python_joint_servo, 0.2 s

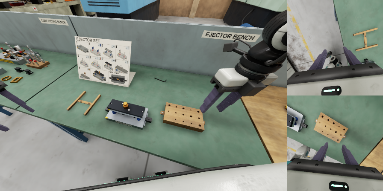R joints 139 73 -123 131 -71 91 57, 321 -296 186, 1 2 -100, -3 -100 -2, 60. L joints 85 84 -70 108 94 -104 85, 376 441 171, 0 0 -100, 87 -50 0, 72. Torso joints 330. Base. Head -7 49. Camera 148 -10 496, 65 -8 -75, -12 -99 0
right.servo_j([2.420, 1.273, -2.147, 2.288, -1.240, 1.589, 0.986])
right.gripper.move(0.060)
left.servo_j([1.481, 1.460, -1.229, 1.893, 1.642, -1.810, 1.488])
left.gripper.move(0.072)
torso.move(0.330)
base.move(0.000, 0.000, 0.000)
head.move(-0.119, 0.851)

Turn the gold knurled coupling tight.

right.servo_j([2.440, 1.432, -2.149, 2.295, -1.301, 1.705, 0.884])
left.servo_j([1.481, 1.459, -1.229, 1.893, 1.641, -1.811, 1.488])
